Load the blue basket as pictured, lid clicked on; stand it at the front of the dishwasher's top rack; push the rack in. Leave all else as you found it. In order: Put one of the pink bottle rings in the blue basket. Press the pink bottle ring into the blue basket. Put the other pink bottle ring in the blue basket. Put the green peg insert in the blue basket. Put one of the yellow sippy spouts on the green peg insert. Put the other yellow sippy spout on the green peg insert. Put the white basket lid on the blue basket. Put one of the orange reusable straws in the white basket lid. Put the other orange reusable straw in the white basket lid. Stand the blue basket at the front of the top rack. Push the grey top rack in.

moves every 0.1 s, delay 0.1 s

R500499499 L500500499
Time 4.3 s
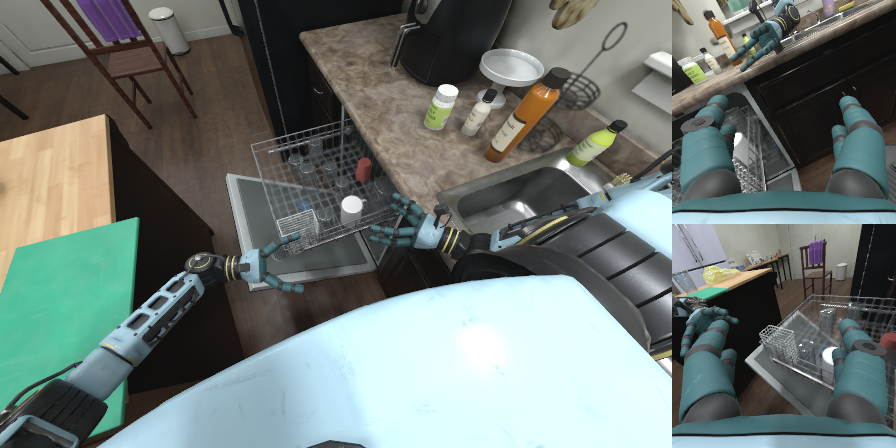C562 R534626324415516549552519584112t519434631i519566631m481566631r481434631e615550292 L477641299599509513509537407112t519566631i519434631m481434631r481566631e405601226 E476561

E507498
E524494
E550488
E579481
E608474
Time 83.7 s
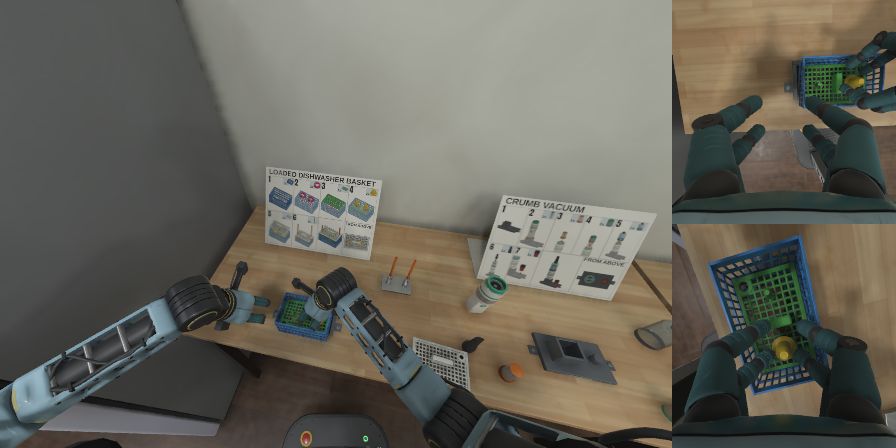C547 R485665318469594515543500590026t519479631i519521631m481519631r481481630e551619251 L449643311509592538597500476043t518530631i519470631m481470631r481530632e387592239 E500547

R535464505501512501500 L535501494502507499500
R552471508501519501500 L555502491503512498500
R562475510500522501500 L567502489504514498500
R565478511500523501500 L570502489505515498500
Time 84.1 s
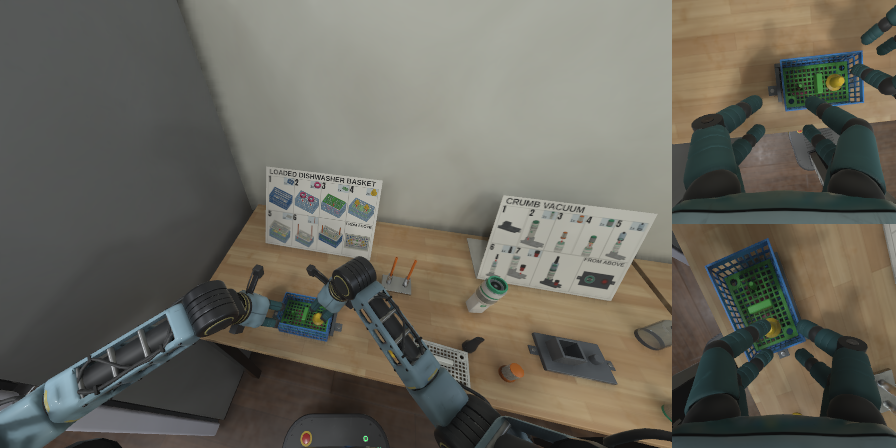C547 R497653320470593520555500583026t519479631i519521631m481521631r481480631e556620249 L461644310514591539595499468044t518530631i519470631m481470631r481530632e392598241 E500547

R566480511500523501500 L570502489505515498500e539530517
R565482511501523500500 L569503489504515498500e540526518
R566483512501523500500 L569504489504515498500e541522518
R566485512501523500500 L568506489504516497500
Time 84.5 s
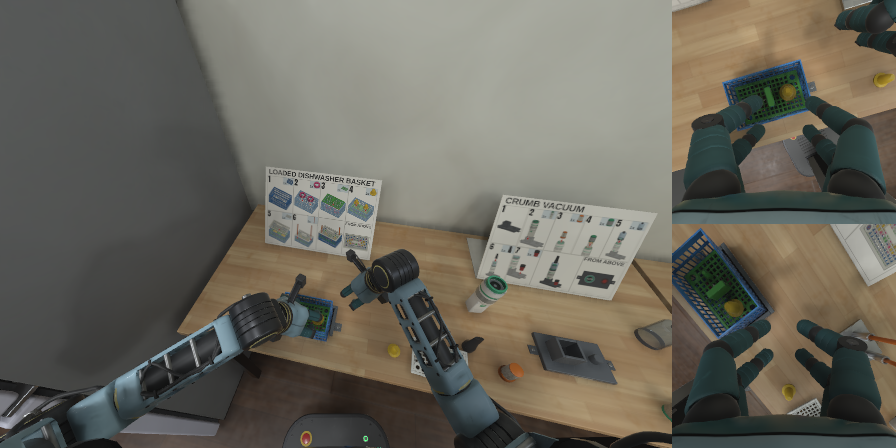C547 R518646325475593528575501566026t519479631i519521631m481521631r481479631e562621244 L484645307522589540588500452044t518530631i519470631m481470631r481530632e405609246 E500547

R567487512501523500500 L569508489504516497500
R567489511501523500500 L568510489503516496500
R567489512501524500500 L567512489503515496500e542512513
R560493510501521499500 L567513489503515496500e541508513
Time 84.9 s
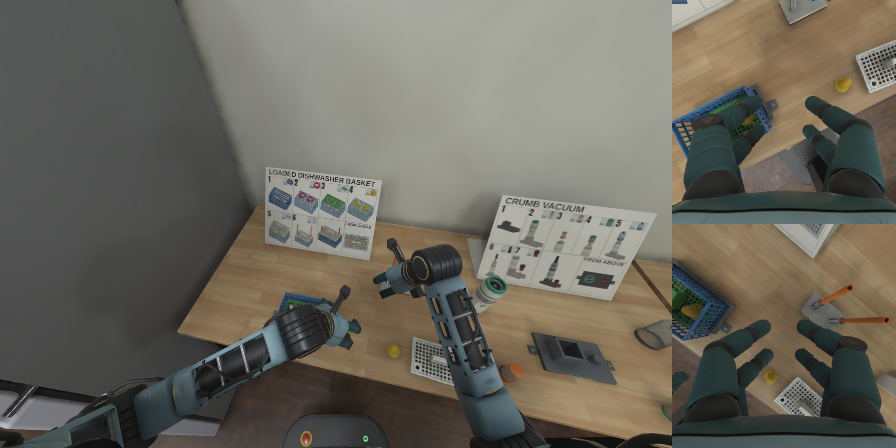C547 R540642329482592534590501544026t519479631i519521631m481521631r481479631e567621242 L507648304532586539577500437044t518530631i519470631m481470631r481530632e420615251 E500547

R547499508501517499500 L566514489503515496500e541506513
R530503505500511499500 L566514489503515496500e542503511
R516505502 L566514489503515496500e543501510
R506504500 L555516490503513496500
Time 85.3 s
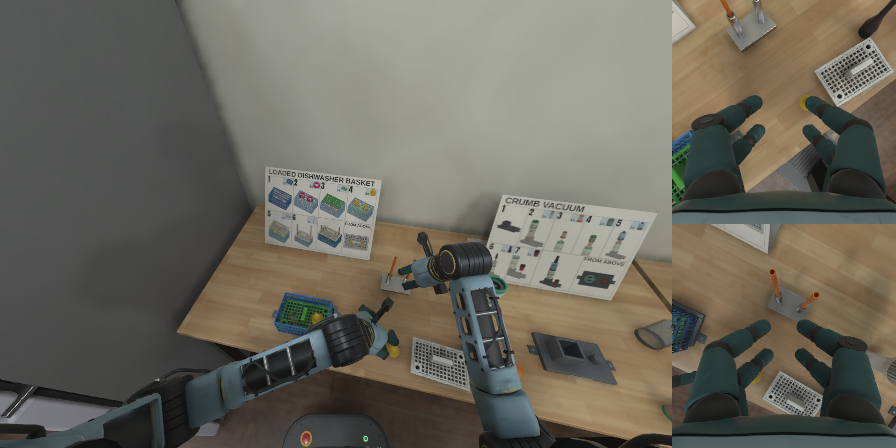C547 R555642332489592537596501527026t519479631i519521631m481521631r481479631e569621241 L530652300541584536565500424044t518530631i519470631m481470631r481530632e434617256 E500547

L537519493502509497500
L518519496501505498500
L506515498
L500509499
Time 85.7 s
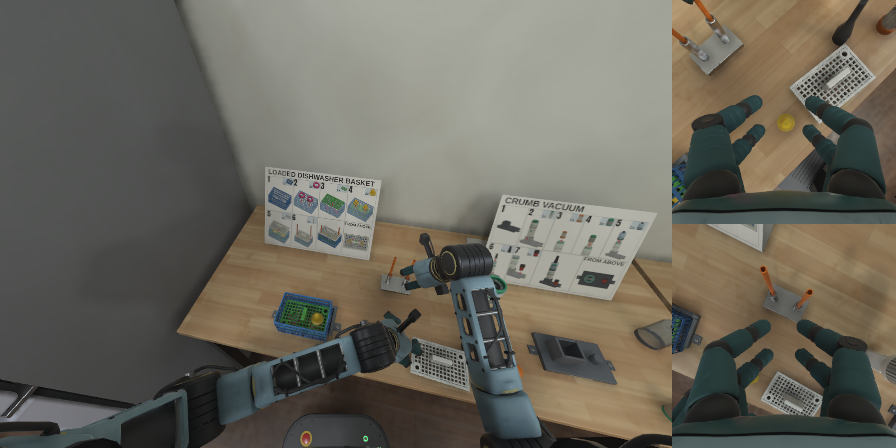C547 R556643332490592537597500526026t519479631i519521631m481521631r481479631e570621241 L543658299547582533557501418044t518530631i519470631m481470631r481530632e444617257 E500547

hold
hold
hold
hold
hold
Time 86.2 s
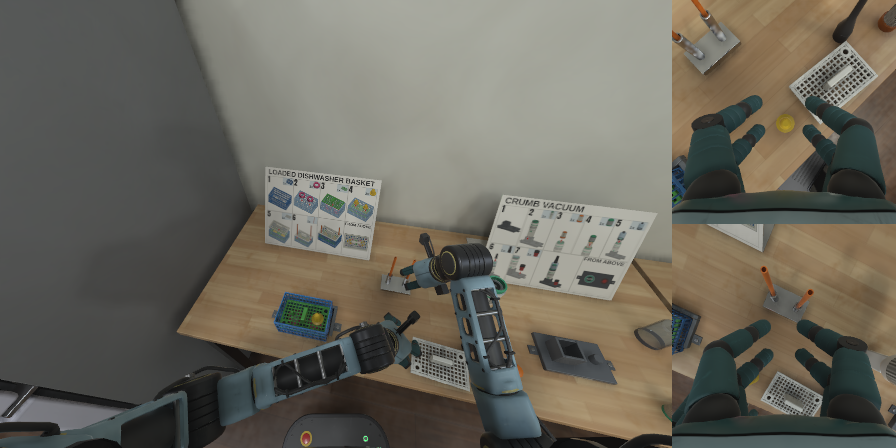C547 R556643332490592537597500526026t519479631i519521631m481521631r481479631e570621241 L544660298547582533557500418044t518530631i519470631m481470631r481530632e445618257 E500547

hold
R497499499 L498500499
hold
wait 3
L502508500t500497499i500504499m500504499r500495499
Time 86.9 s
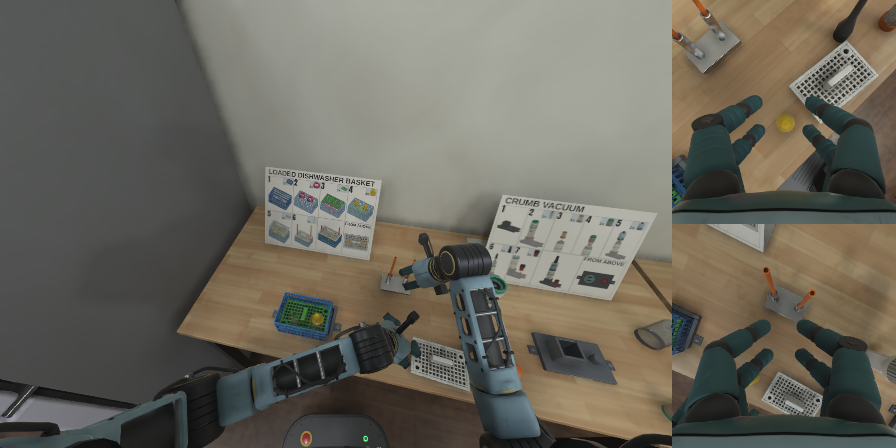C547 R556643332490592537597500526026t519479631i519521631m481521631r481479631e570621241 L543660298547582533557500418044t518530631i519470631m481470631r481530632e445618257 E500547

L504518501t500490498i500515496m500514497r500485496
L505525501t500497499i500506499m500505499r500494499
L505526500500501500500t500489498i500517496m500516496r500484496
L503526500t500503501i500496501m500496501r500505501
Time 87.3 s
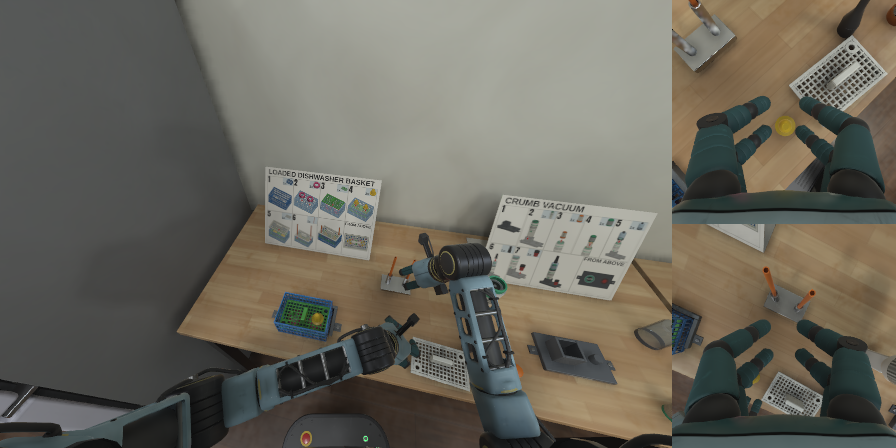C547 R556643332490592537597500526026t519479631i519521631m481521631r481479631e570621241 L545666299547582533557500418029t518524630i519479630m481478630r481521630e446618256 E500547

L502524499m500495502e505499501
L500520499i500491502r500509502
L499515499
L499510499
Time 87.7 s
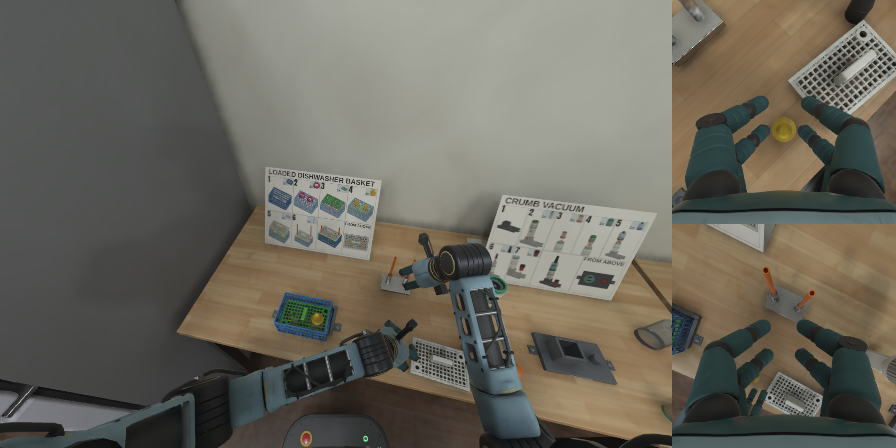C547 R556643332490592537597500526026t519479631i519521631m481521631r481479631e569621241 L546674299547582533556500417034t518526631i519476630m481475631r481525630e448618256 E500547

L499506499
hold
hold
hold
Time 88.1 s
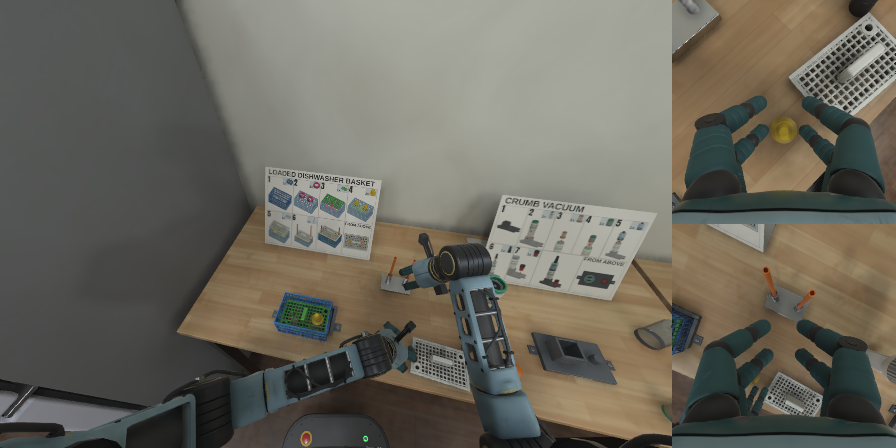C547 R556643332490592537597500526026t519479631i519521631m481521631r481479631e570621241 L546676299547582533556500417035t518526631i519474631m481474631r481526631e449618256 E500547

Lt500495500i500505500m500506499r500495500
Lt500490500i500510500m500506499r500490500
Lt500496500i500504500m500505500r500494500
Lt500495500i500504500m500504500r500496500
Lt500497500i500503500m500504500r500497500
Lt501500500i500501500m500501500r500499500
Lt500492497i500513496m500513496r500487496
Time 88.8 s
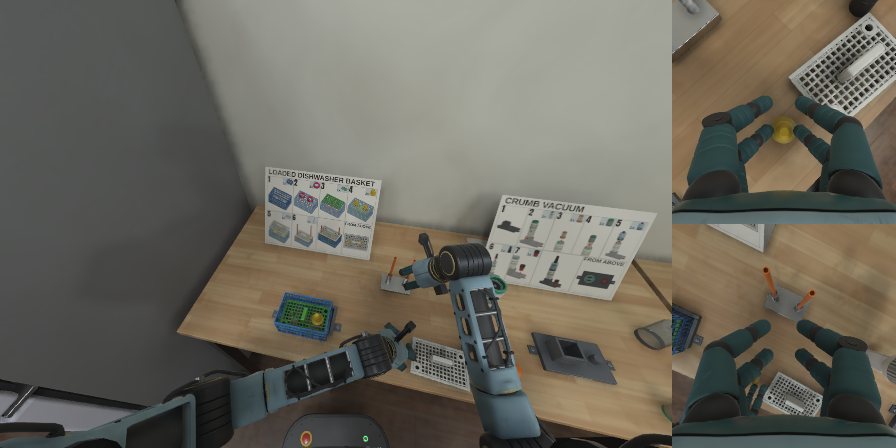C547 R556643332490592537597500526026t519479631i519521631m481521631r481479631e570621241 L546676299547582533556500417020t518518631i519481631m481481631r481519631e449618256 E500547

Lt500484493i500525488m500525488r500474488
Lt500478489i500532482m500533482r500467481
Lt500486493i500521488m500530484r500470484
Lt500509504i500487506m500500501r500501501
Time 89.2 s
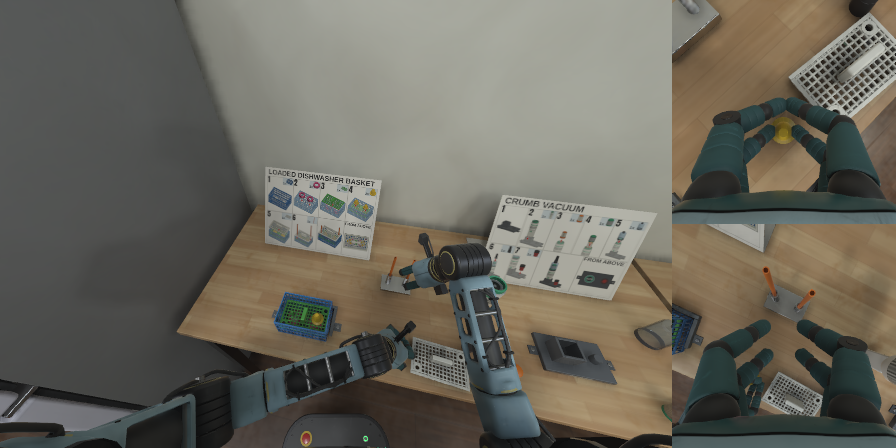C547 R556643332490592537597500526026t519479631i519521631m481521631r481479631e570621241 L546676299547582533556500417000t518507627i519497625m481484630r481515630e449618256 E500547

Lt500510505i500486506
L499498499m500501501r500501501
L500488499
L500476499500498500500i500497501m500503500
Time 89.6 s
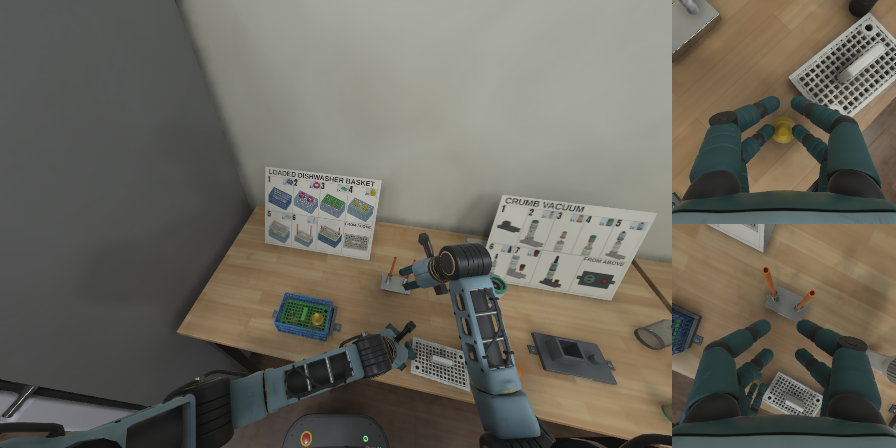C547 R556643332490592537597500526026t519479631i519521631m481521631r481479631e570621241 L546676299547582533556500417013t519516631i519486630m481482631r481517631e449618256 E500547

L498459499500490500500m500503500
L492450501500481500500t500499500i500501500m500503500e501503491
L476455505500473500500i500501500m500504499r500498500e495505487
L459467511500470500500e487505485
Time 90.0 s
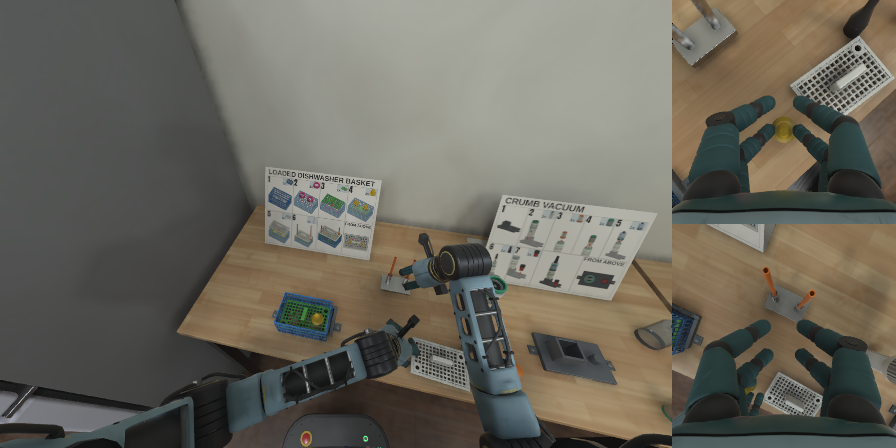C547 R556643332490592537597500526026t519479631i519521631m481521631r481479631e570621241 L545665299544582536564500423017t519517631i519483631m481483632r481518632e448618254 E500547

L446479515500469500500r500497500e480505483
L441485517500470500500r500496499e477504483
L439488518501470500500e478503484
L439489518501470501500m500503498e480502485
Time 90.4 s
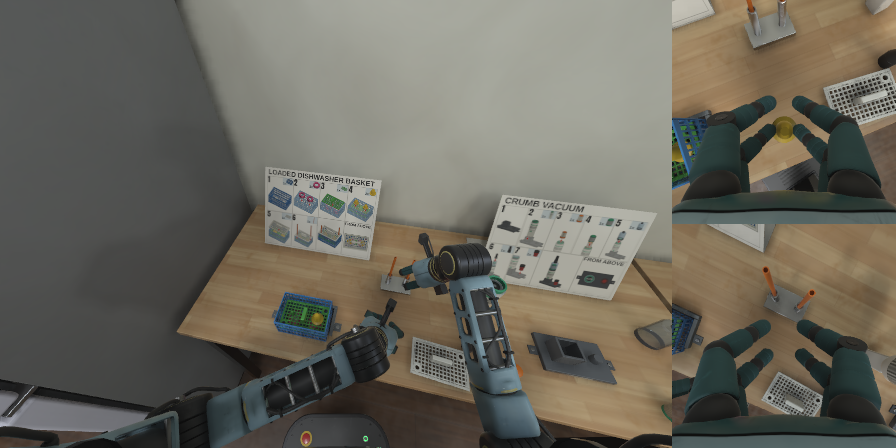C547 R556643332490592537597500526026t519479631i519521631m481521631r481479631e569621241 L529656304530582549586499449015t519516631i519484631m481483632r481518632e442620249 E500547

L439490518501470501500m500504498r500495498e482501487
L439492518500470501500e484501488
L438494518500470501500r500495498e486500489
L438496518500470501500e487500491
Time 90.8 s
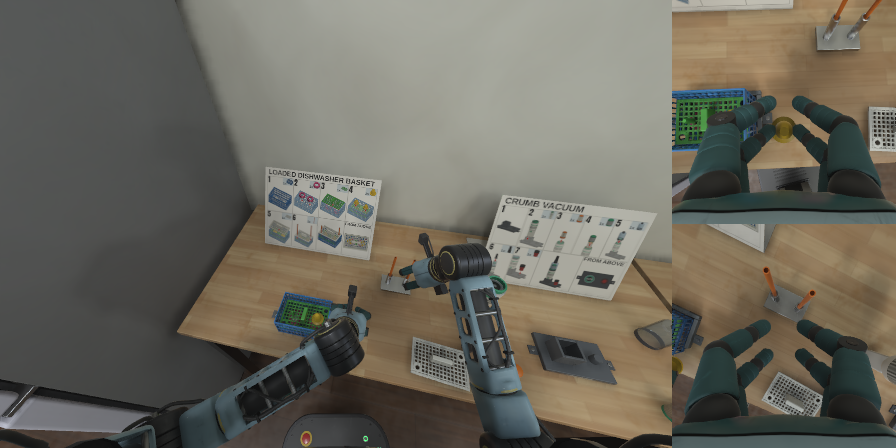C547 R556643332490592537597500526026t519479631i519521631m481521631r481479631e570621241 L508652310512582556598499480015t519516631i519484631m481483631r481517632e435620244 E500547

L438497518500470501500r500495498e489499492
L438498518500470501500e490499494
L438498519500471501500m500505498r500495498e494499494
R500500499 L440499519501472501500e502502490
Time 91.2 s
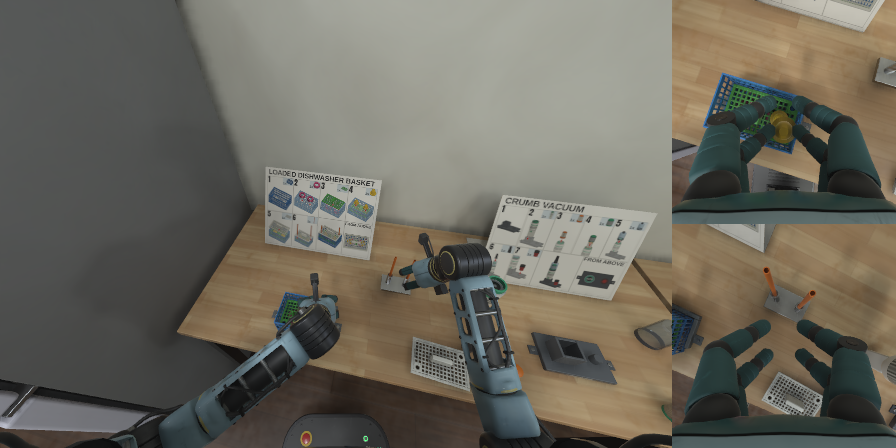C547 R556643332490592537597500526026t519479631i519521631m481521631r481479631e570621241 L487651317493582556599499515015t519516631i519484631m481483631r481517631e431620241 E500547

L451503515501477501500r500495498e506502490
L465507509500483501500m500506498
L480508504500490501500r500494498
L490507501
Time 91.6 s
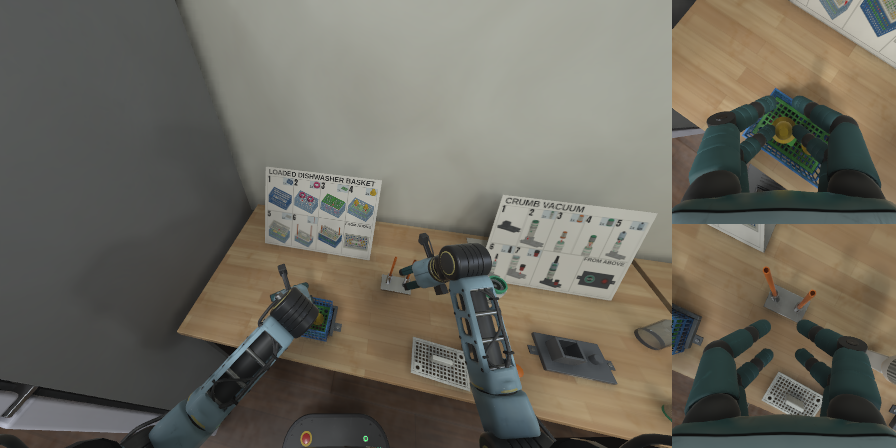C547 R556643332490592537597500526026t519479631i519521631m481521631r481479631e570621241 L470652322477582552591499541015t519516631i519484631m481483631r481517631e431621238 E500547

L497504500
hold
Lm500507499
L500500499
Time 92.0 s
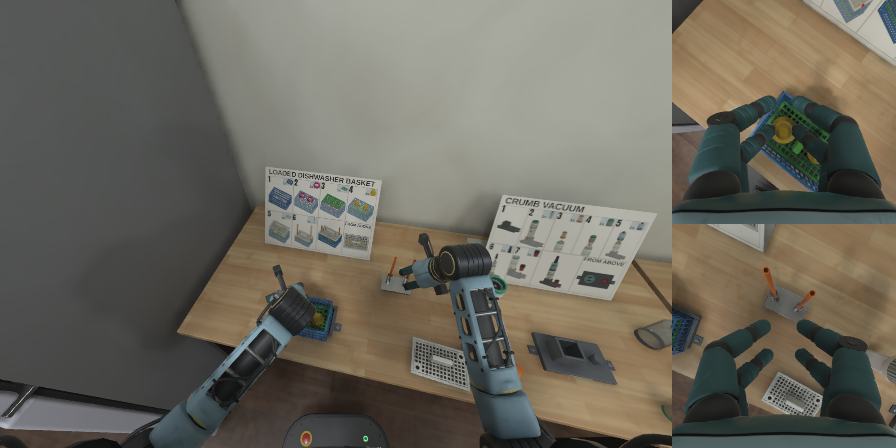C547 R556643332490592537597500526026t519479631i519521631m481521631r481479631e570621241 L467654323475582551589500545015t519516631i519484631m481483631r481517631e432621237 E500547

hold
Lm500507498r500493499
hold
hold
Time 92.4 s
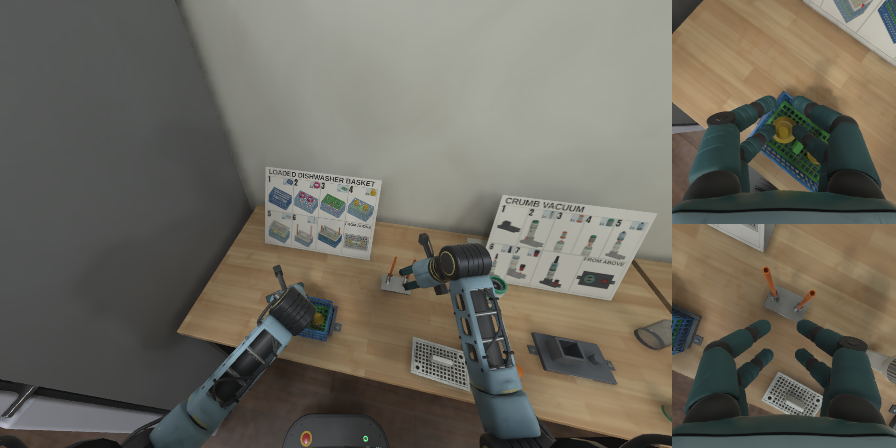C547 R556643332490592537597500526026t519479631i519521631m481521631r481479631e570621241 L467654323475582551589500545015t519516631i519484631m481483632r481517631e432621237 E500547

Lm500507497
Lr500493498
L500504499m500508497
L500513498500499500500
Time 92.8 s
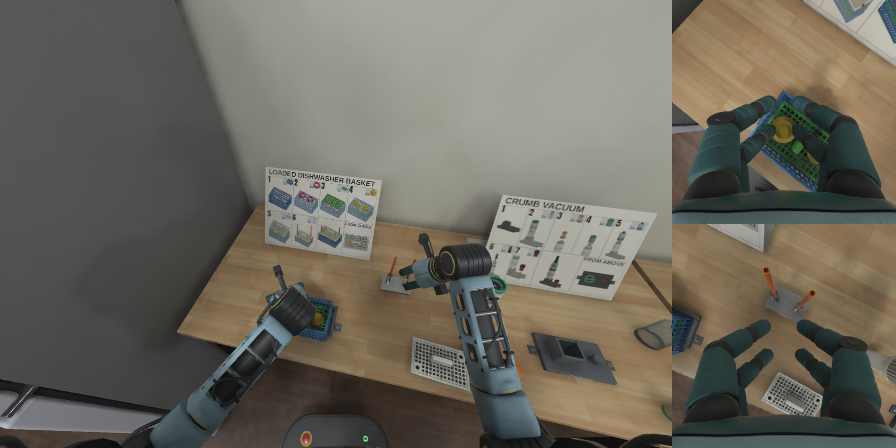C547 R556643332490592537597500526026t519479631i519521631m481521631r481479631e570621241 L467654323475582551589500545015t519516631i519484631m481483631r481517632e432621237 E500547

L500521498r500492497e509502490
L500525498e511502488
L500523498m500508497
L500520498r500492497
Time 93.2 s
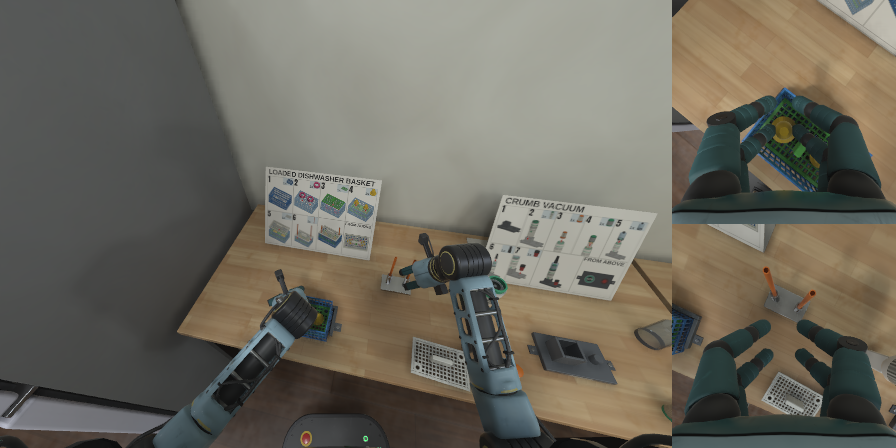C547 R556643332490592537597500526026t519479631i519521631m481521631r481479631e570621241 L467659322474582551589500546015t519516631i519484631m481483631r481517632e434621235 E500547

L500514499501500500500
L499509499
Lr500492497
hold
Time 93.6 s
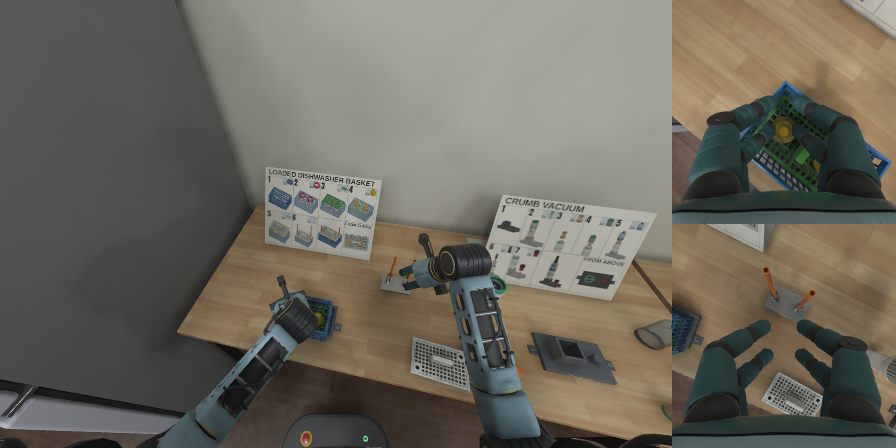C547 R556643332490592537597500526026t519479631i519521631m481521631r481479631e570621241 L467665322474582551589500546015t519516631i519484631m481483631r481517631e435621234 E500547

Li500499500
hold
Lm500509497r500492497
hold
R501500496500498500500t500495500i500505500m500505500r500494500 Lt500505500i500493501m500504497r500497497
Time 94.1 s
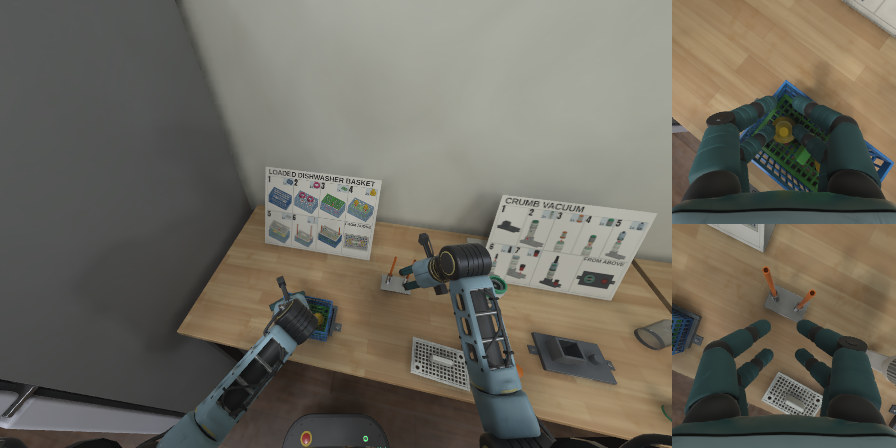C547 R556643332490592537597500526026t519479631i519521631m481521631r481479631e570621241 L467666322474582551589500546015t519516631i519485631m481483631r481517631e435621234 E500547

R506503483499489499500 Li500492501m500503497
R513507467497478498500r500495500 Li500491501m500502497r500498497
R518510455495470497500 L500500499m500501498r500498498
R520511450494466496500 Li500497500m500501499r500499499
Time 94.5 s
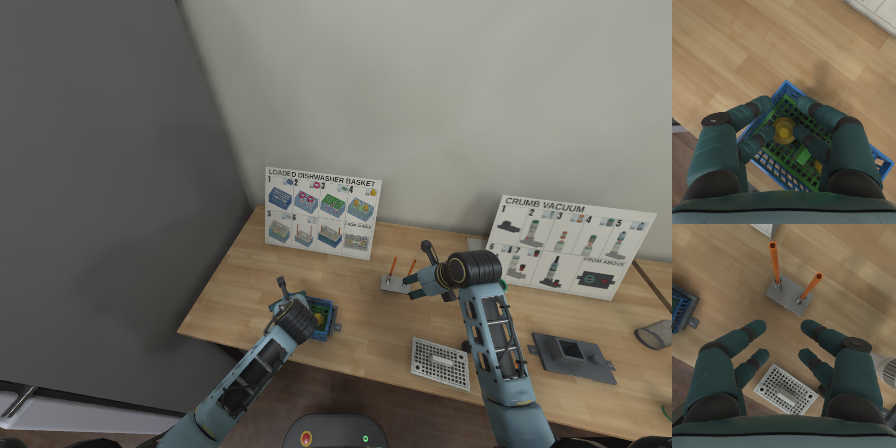C547 R559644326486593534592499540035t519474631i519525631m481525631r481474631e573621237 L467666322474582551589500546026t519521631i519478631m481483630r481517629e435621233 E500547

R520512449494465496500 Li500501500m500501500
R520514450494465496500 Lm500500501r500500501
R520516450494465495500 Li500502500m500499501r500501501
R519517451495465494500 L499497500
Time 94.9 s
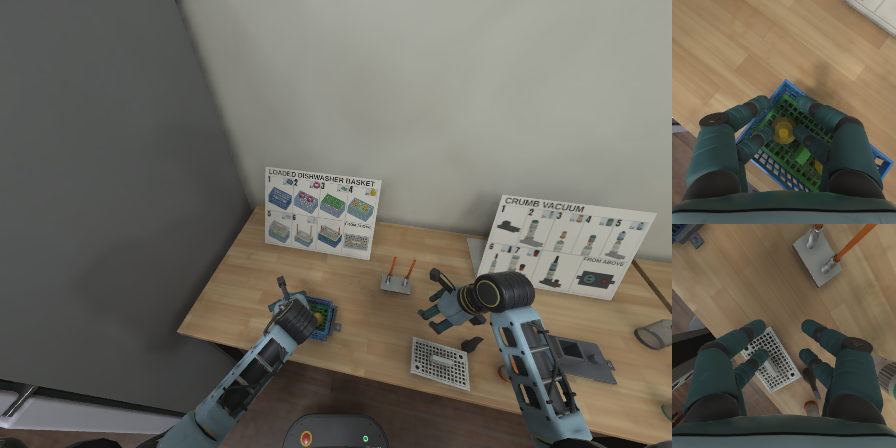C547 R565649309480596521569499573036t519474631i519526631m481526631r481474631e584617226 L467666322474582551589500546027t519521631i519478631m481482630r481518630e435621234 E500547

R518519451495465494500 L498483500i500501500m500498501r500502501
R517520454496467494500 L494468500500501500500r500502501
R512521466497476496500 L479461503497506499500m500498501r500502501e482497504
R507521480498486498500 L461463507495511499500e466494505
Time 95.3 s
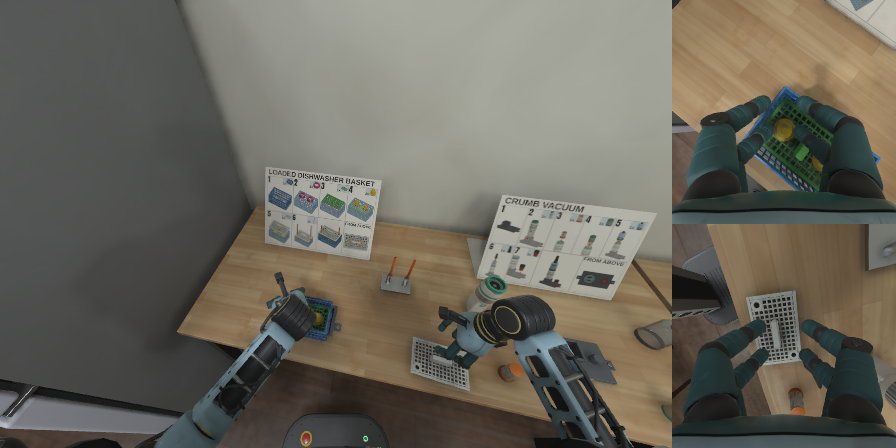C547 R572656293481598508535499594036t519474631i519526631m481526631r481474631e594609215 L466659323474582551589500545026t519521631i519479631m481480631r481520631e434621234 E500547

R502517491 L447468510493515498500e455490505
R499511497 L444473511493516498500e454487504
R499505499 L459481508495512498500
L478489504
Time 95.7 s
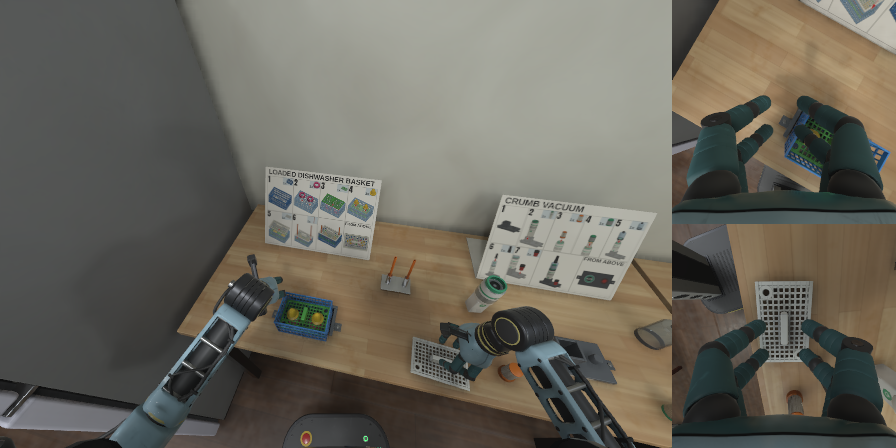C547 R573661290481598505527500596036t519474631i519526631m481526631r481474631e597607211 L450649326485586548596500530026t519521631i519479631m481480631r481520631e422618235 E500547

hold
hold
hold
hold
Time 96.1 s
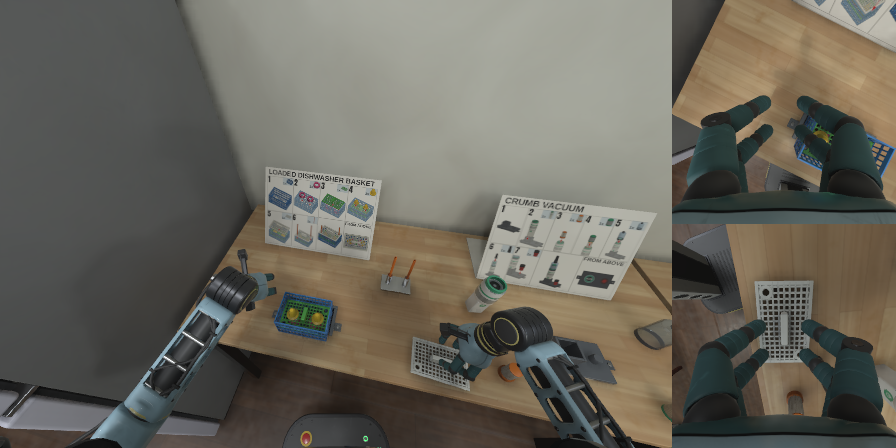C547 R573661290481598505527500596036t519474631i519526631m481526631r481474631e596607212 L447647326487587548596500526026t519521631i519479631m481480631r481520631e417617235 E500547

R500509499t500504499i500495499m500495499r500505499 L479493503497506500500t500505500i500495500m500494500r500506500
R501518498500500499500t500515495i500479493m500479493r500521493 L459485507494512499500
R501526498t500506498i500492498m500493498r500508498 L442480511493516499500m500495500r500505500
R501527498t500515495i500477491m500477491r500523491 L440481512493517499500
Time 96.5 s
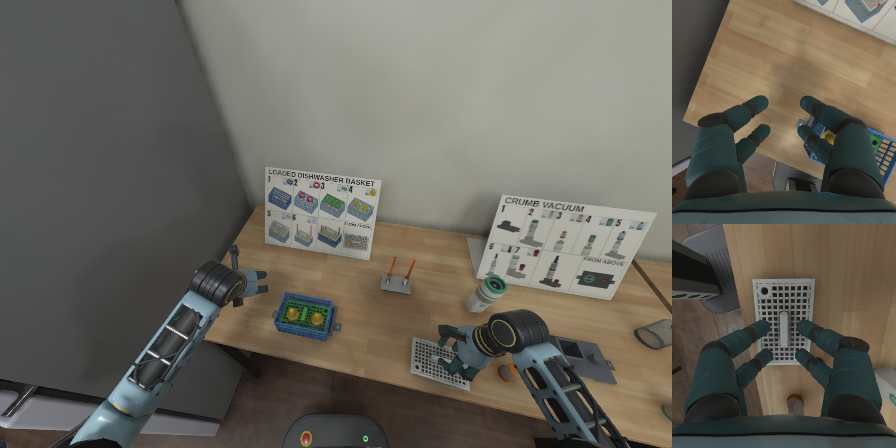C547 R573665290481598505527500596018t519482629i519516629m481516628r481483629e596607212 L439645328491589545598501518033t519525631i519475631m481475631r481525631e413615236 E500547

R501526499t500494502i500508503m500508503r500492503 L449489510494514499500e469480506
R501524499t500494503m500509504 L463496507495510499500
R501521499 L480502503
R501517499 L492504501499503500500
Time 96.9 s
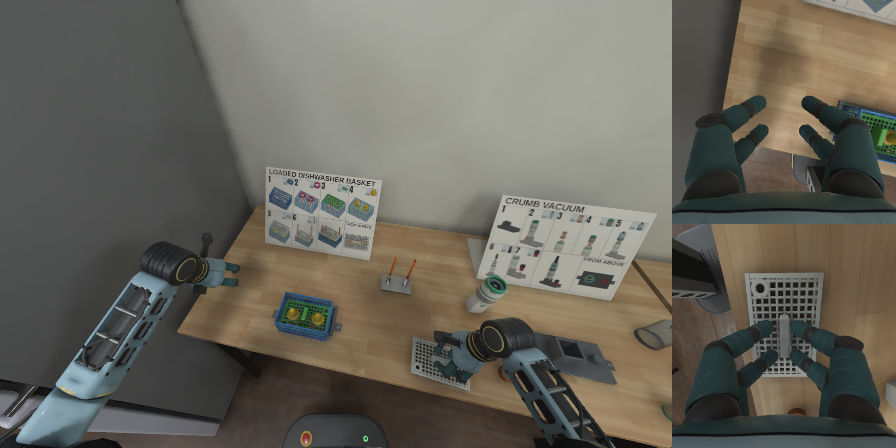C547 R574674290482598505527500596021t519480630i519517630m481517630r481483630e595608212 L424642331499592539600500503036t519526631i519474631m481474631r481526631e403609238 E500547

R500511499 L498503499
R500506499
Rm500501500
hold
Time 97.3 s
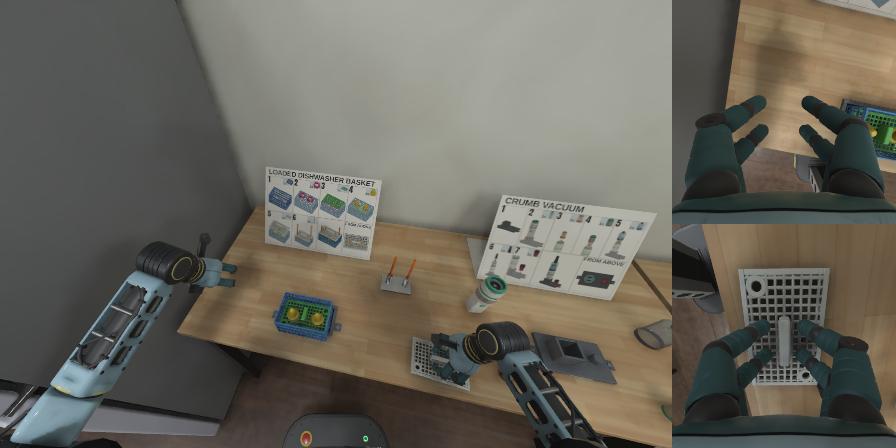C547 R574678290482598505527500596027t519478631i519521631m481521631r481478631e594609212 L422643331500592539600500501036t519526631i519474631m481474631r481526631e402608238 E500547

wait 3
R501500499 L501500499
hold
L501499499
R501499499 L501499499
hold
hold
R500500499
Rt500505500i500496500m500495500r500504500
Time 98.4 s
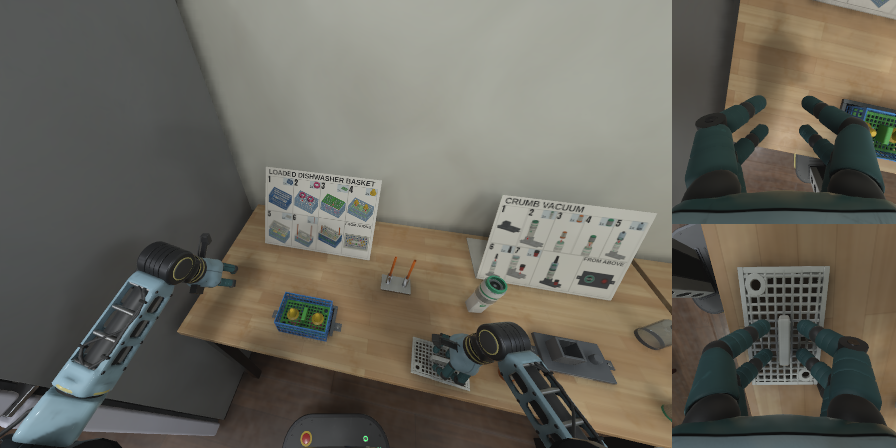C547 R574678290482598505527500596027t519478631i519521631m481522631r481478631e594609212 L422643331499592539600500501036t519526631i519474631m481474631r481526631e402608238 E500547

hold
Rt500505500m500495500r500504500
Rt500505500i500496500m500495500r500504500
Rt500505500i500496500m500495500r500504500
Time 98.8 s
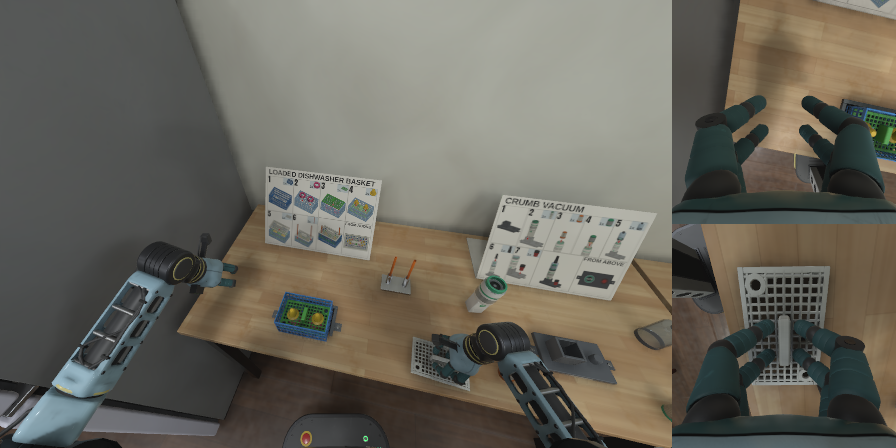C547 R574678290482598505527500596018t519483631i519518631m481517631r481482631e594609212 L422643331499592539600500501036t519526631i519474631m481474631r481526631e402608238 E500547

Rt500505500i500496500m500495500r500504500
Rt500505500i500496500m500495500r500504500
Rt500501500i500496500m500495500r500504500
Ri500499501m500500499r500504501
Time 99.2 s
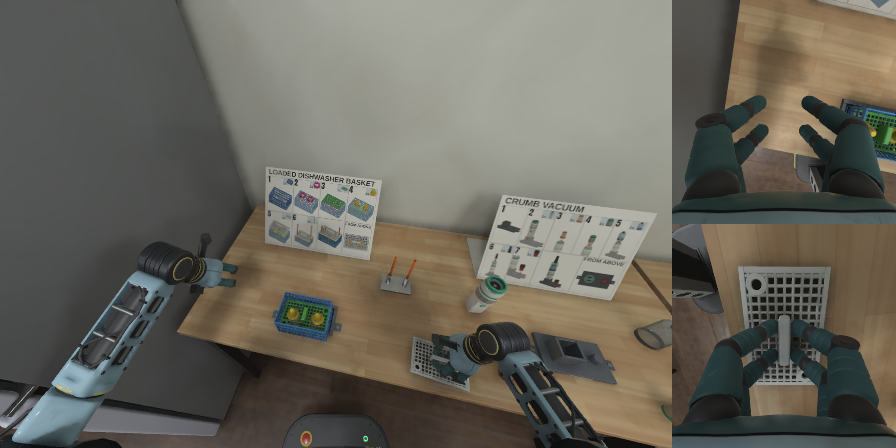C547 R574678290482598505527500596010t519488632i519514631m481513631r481486631e594609212 L422643331499592539600500501036t519526631i519474631m481474631r481526631e402608238 E500547

Rt500502499m500498499r500499500
Rt500514494i500483492m500482491r500516492
Rt500524487i500467480m500466480r500531480
Rt500530481i500458468m500458468r500540469
Rt500528482
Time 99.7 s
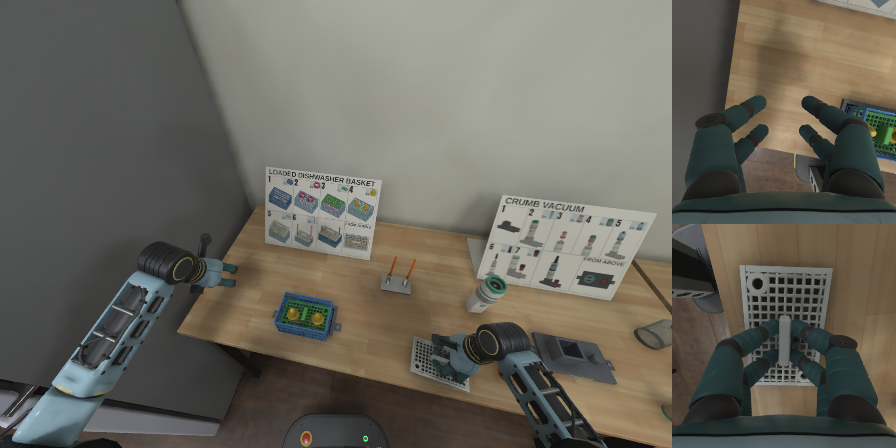C547 R574678290482598505527500596006t519490631i519512631m481511631r481489630e594609212 L422643331499592539600500501036t519526631i519474631m481474631r481526631e402608238 E500547

R499498499m500460469
R496489497
R490479495
R476473497
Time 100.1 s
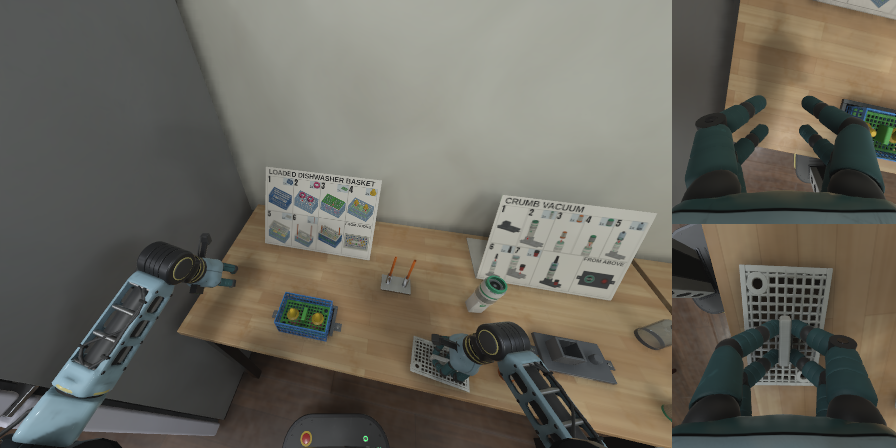C547 R574677289482598505527500596005t519491630i519512631m481510630r481489630e594609212 L422643331499592539600500501036t519526631i519474631m481474631r481526631e402608238 E500547

R460472501500499500500
R448474505500498500500
R442475508
R441477509500498500500
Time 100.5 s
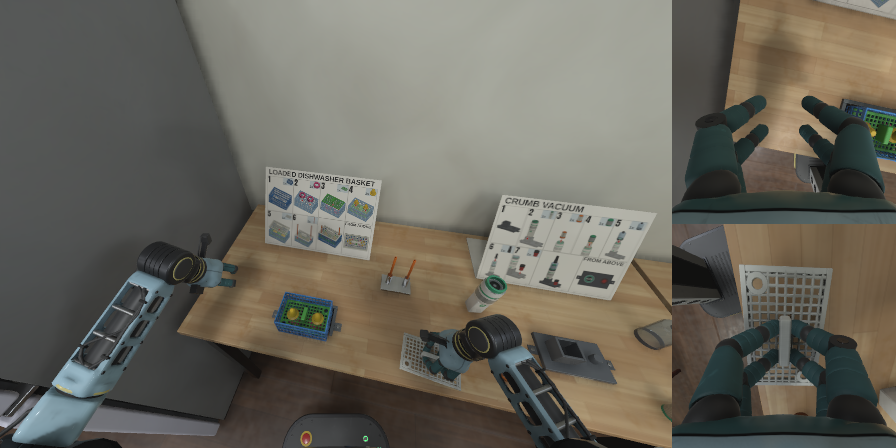C547 R563668290482598505526500596005t519491630i519512631m481510630r481489630e592610213 L422643331499592539600500501036t519526631i519474631m481474631r481526631e402608238 E500547

R440477509500498501500
R440478509500497501500
R440479508
R439481509500497501500
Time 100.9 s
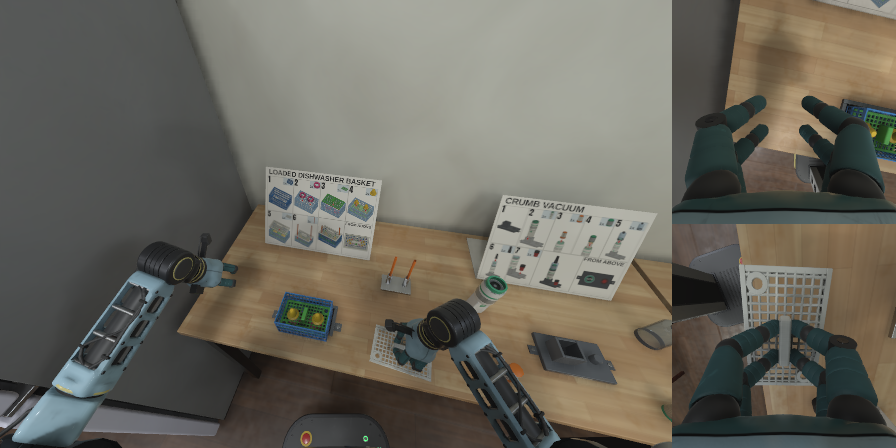C547 R542661293482598505524500597005t519491630i519512631m481510630r481489630e584616221 L423643331499592539600500501036t519526631i519474631m481474631r481526631e402608238 E500547

R438483509
R438484509500498501500
R438485509500498501500
R438485509500498501500t499527483i500459467
